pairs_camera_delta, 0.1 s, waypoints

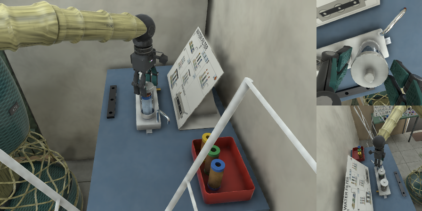R -47 -73 953, 3 77 64, -49 56 -66, 70. Camera 721, -3 -78 -63

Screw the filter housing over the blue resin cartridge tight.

position x=+0 y=+1 z=+1 rotation rx=-1.5 ry=-40.4 rz=-33.1
